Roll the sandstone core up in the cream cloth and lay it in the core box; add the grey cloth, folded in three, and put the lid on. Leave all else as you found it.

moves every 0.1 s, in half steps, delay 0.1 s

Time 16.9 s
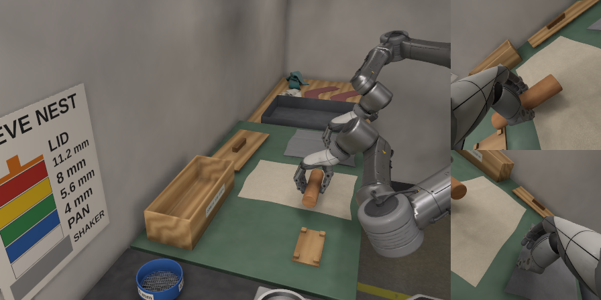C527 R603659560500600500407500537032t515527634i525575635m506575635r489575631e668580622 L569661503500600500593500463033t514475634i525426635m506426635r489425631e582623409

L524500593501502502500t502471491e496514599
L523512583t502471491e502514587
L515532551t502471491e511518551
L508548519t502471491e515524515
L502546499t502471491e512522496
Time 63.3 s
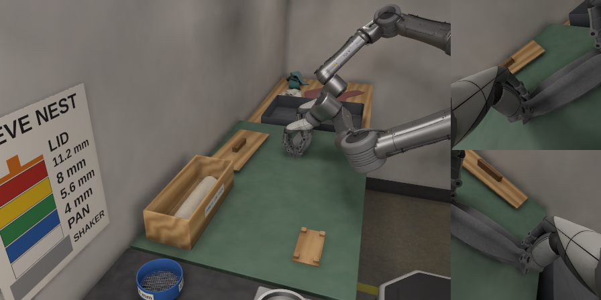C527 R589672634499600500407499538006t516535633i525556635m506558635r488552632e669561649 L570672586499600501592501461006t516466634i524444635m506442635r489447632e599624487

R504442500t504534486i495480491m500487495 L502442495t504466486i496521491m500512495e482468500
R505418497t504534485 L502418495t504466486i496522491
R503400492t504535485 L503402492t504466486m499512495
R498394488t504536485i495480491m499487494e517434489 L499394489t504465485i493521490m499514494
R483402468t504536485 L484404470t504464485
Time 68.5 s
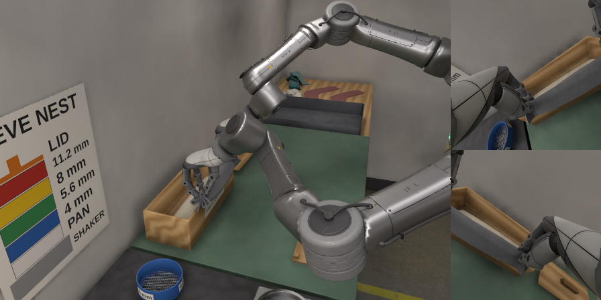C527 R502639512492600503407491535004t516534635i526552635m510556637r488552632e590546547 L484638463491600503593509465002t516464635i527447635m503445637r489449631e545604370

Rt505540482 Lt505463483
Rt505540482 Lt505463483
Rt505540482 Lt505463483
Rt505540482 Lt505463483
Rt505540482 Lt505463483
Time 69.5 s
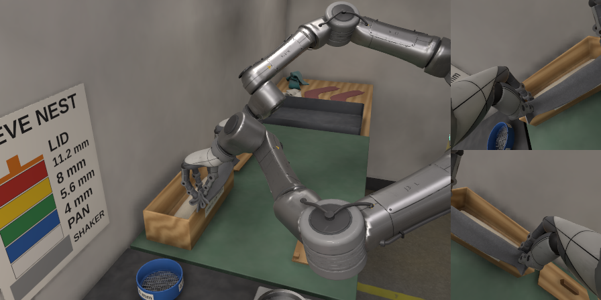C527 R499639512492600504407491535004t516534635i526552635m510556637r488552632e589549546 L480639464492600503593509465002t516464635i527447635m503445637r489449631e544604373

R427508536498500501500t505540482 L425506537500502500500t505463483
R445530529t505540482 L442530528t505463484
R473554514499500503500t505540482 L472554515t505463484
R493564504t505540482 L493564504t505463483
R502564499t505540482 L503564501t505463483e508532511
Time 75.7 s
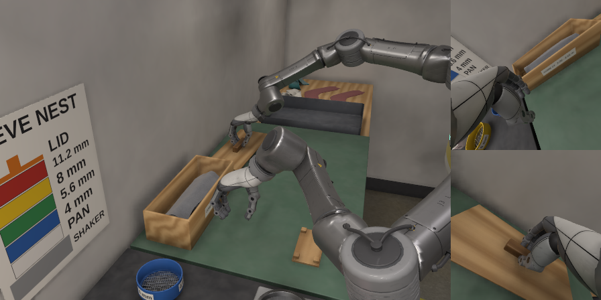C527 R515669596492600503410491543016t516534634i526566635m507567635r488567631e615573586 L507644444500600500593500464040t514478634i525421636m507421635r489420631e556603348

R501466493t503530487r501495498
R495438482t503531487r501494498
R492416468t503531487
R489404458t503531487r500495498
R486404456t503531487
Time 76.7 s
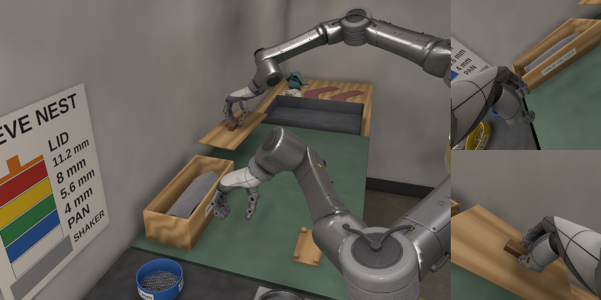C527 R511640584492600503410491543016t516534634i526565635m507566635r489567631e616554584 L507644444500600500593500464040t514478634i525421636m507421635r489420631e556603348

Rt503531487
R502496495t503531487
R491496471t503531487
R480494440500498500500t503531487
R469494415t503531487m499491497
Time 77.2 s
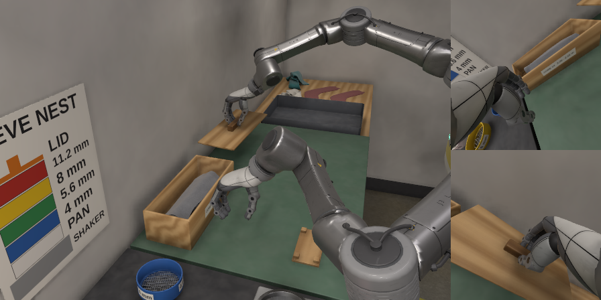C527 R509640580492600503410492543016t516534634i526565635m507566635r489567631e613554581 L507644444500600500593500464040t514478634i525421636m507421635r489420631e556603348

R465494403t503531487
R462496398500498500500t504531487
R462496398500496500500t504531487
R463496400t504531487
R465496399500498500500t504531487
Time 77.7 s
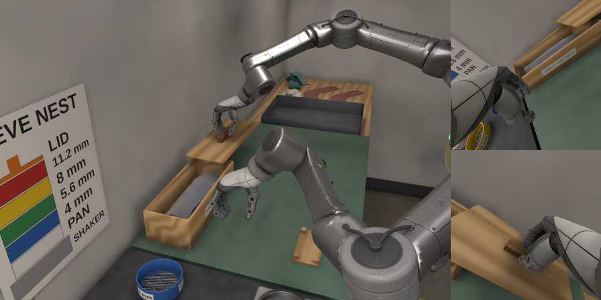C527 R498640553492600503409492541016t516534634i526565635m506566635r489567631e599554566 L507644444500600500593500464040t514478634i525421636m507421635r489420631e556603348

R465496399500498500500t504531487e448514428
R464496401500498500500t504531487m500491496e450516422
R464494401t504531487
R464494401499496503500t504531487
R466496401t504531487
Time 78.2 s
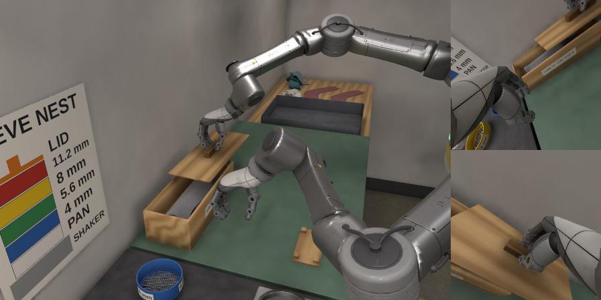C527 R488640528493600502408493540016t516533634i526565635m507566635r489567631e589556550 L507644443500600500593500464040t514478634i525421636m507421635r489420631e556603348

R466498401500498500500t504531487
R464496401500498500500t504531487
R466496405t504531487
R473500424499498503500t504531487
R484504448t504531487
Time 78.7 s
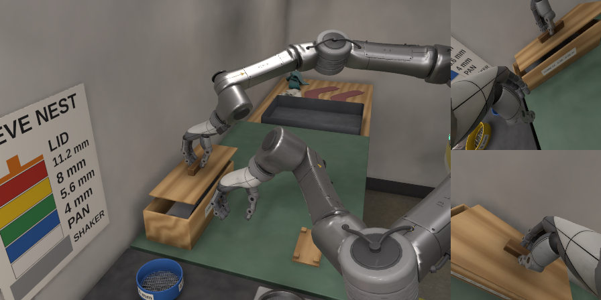C527 R478640500494600502408494538016t516533634i526565635m507566635r489567631e581565527 L507644443500600500593500464040t514478634i525421636m507421635r489420631e556603348

R494502476t504531487
Rt504531487
Rt504531487
Rt504531487
Rt504531487
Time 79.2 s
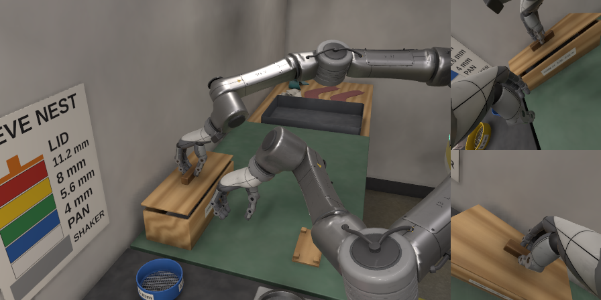C527 R475641493493600501407493537016t516533634i526565635m507566635r489567631e579569519 L507644444500600500593500464040t514478634i525421636m507421635r489420631e556603349

Rt504531487
R505494502t504531487
R506494503t504531487
Rt504531487
Rt504531487
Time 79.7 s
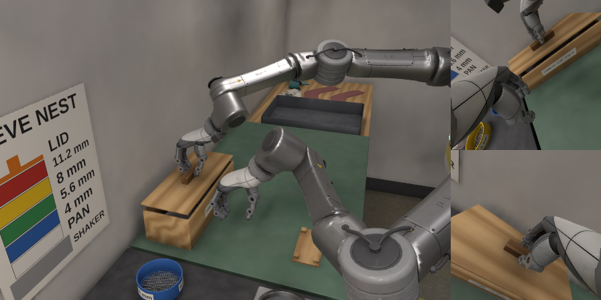C527 R475641493493600501407493537016t516533634i526565635m507566635r489567631e579569519 L507644443500600500593500464040t514478634i525421636m507421635r489420631e556603348

Rt504531487
Rt504531487
R504498503499500498500t504531487
R503506505498498496500t504531487
R505512504t504531487
R505510502t504531487
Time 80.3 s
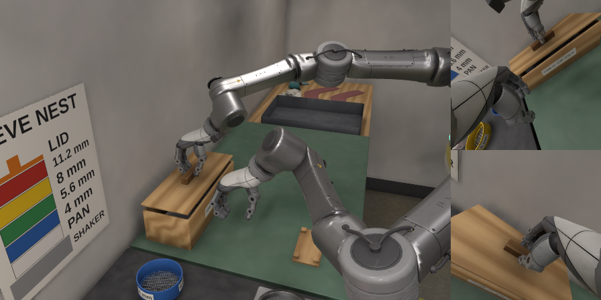C527 R475643494495600501407495536016t516533634i526565635m507566635r489567631e579571519 L507644443500600500593500464040t514478634i525421636m507421635r489420631e556603349

R504508500t504531487
R504510500t504531487r500496499
R505508502t505532487
Rt505532487i497484494
Rt505532487
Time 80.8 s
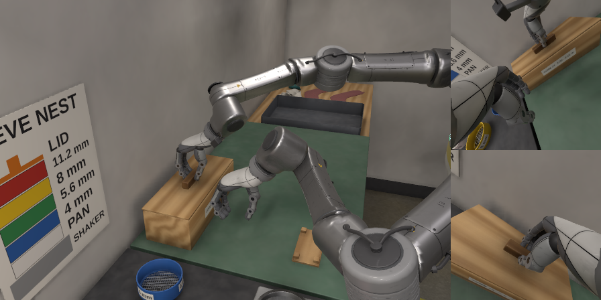C527 R475646494494600501407494536016t516533634i526565635m507565635r489566631e579573518 L507644443500600500593500464040t514478634i525421636m507421635r489420631e556603349

Rt505532487
Rt505532487
R504502503t502517495i498491498m500496499r500498499
Rt500499500i500499500m500499500r500499500
R505500502i500501500m500501500r500501500
R505498502
R504484500t500500499i500501500m500501500r500502500
R504462500i500501500m500502500r500502500
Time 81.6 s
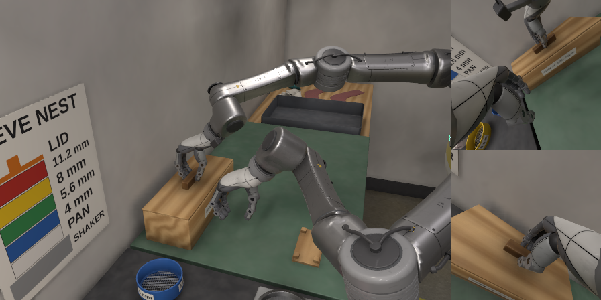C527 R474646494494600500407495536021t515530634i525566635m507567635r489567631e579573518 L507644443500600500593500464040t514478634i525421636m507421635r489420631e556603349

R513444502500500500500t500497500i500505500m500505500r500505500
R522434507t499494500i500509500m500509500r500509500
R542444512499500498500t499491500i500511500m500511500r500511500
R572468521t499494500i500508500
R594486528500500496500
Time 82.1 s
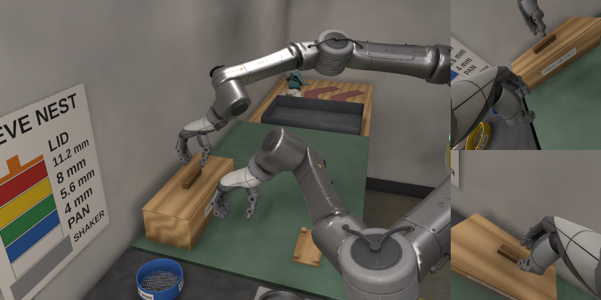C527 R481632495494600500407494536038t514523634i525577635m507577635r489578631e582557530 L507644443500600500593500464040t514478634i525421636m507421635r489420631e556603349

R602494530499500494500
R601496528499500494500
R601498528i499501500
R599498529501500493500e536454547
R600498531
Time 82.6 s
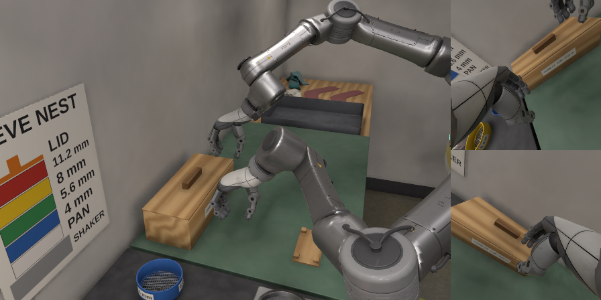C527 R507631503496600500407496536042t514521634i525579635m507580635r489580631e593540547 L507644443500600500593500464040t514478634i525421636m507421635r489420631e556603348

R591498527499500494500
R575498522499500494500
R551500516
R524500508
hold
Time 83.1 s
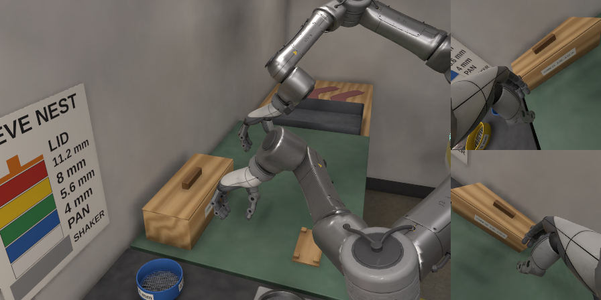C527 R526631509499600500407499536043t514521634i524580635m507580635r489580631e600533554 L507644444500600500593500464040t514478634i525421636m507421635r489420631e556603348

hold
hold
hold
hold
R504500503
hold
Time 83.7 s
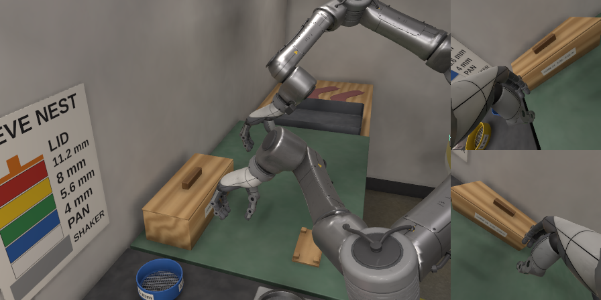C527 R526631509500600500407500536043t514521634i524580635m507580635r489580631e600533554 L507644443500600500593500464040t514478634i525421636m507421635r489420631e556603348

hold
hold
R503498501
hold
hold
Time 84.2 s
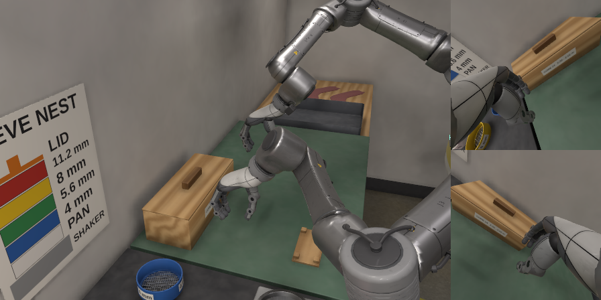C527 R526631509500600500407500536043t514521634i524580635m507580635r489580631e600533554 L507644443500600500593500464040t514478634i525421636m507421635r489420631e556603348

hold
hold
hold
hold
hold
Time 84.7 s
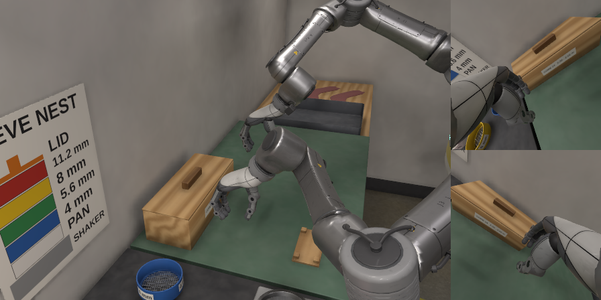C527 R526631509500600500407500536043t514521634i524580635m507580635r489580631e600534554 L507644443500600500593500464040t514478634i525421636m507421635r489420631e556603348

done
